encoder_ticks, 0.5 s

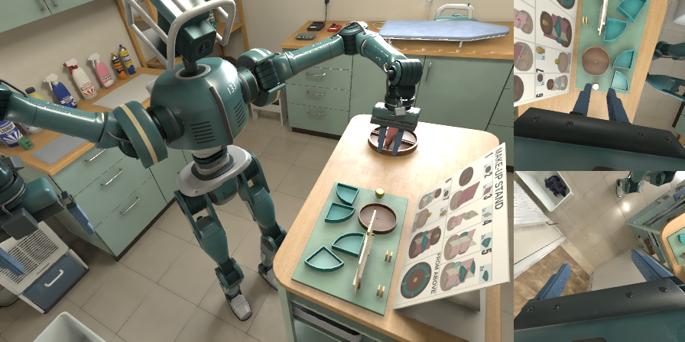R joints 13 134 -8 98 133 -92 1, 321 -467 1273, 0 0 -100, 0 100 0, 110. L joints 115 64 -111 98 -71 81 -39, 471 316 1110, 7 -20 -98, -94 -34 1, 29. Torso joints 474. Base. Camera 822 -325 1667, -65 39 -65, 61 78 -14
2197,3568,1958,3167,3562,1006,2055,110,3359,2775,785,3159,1240,2970,1606,29,474,0,0,2048

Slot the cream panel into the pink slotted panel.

2197,3568,1958,3167,3562,1006,2055,110,3289,2581,819,3077,1260,2857,1734,29,474,0,0,2048
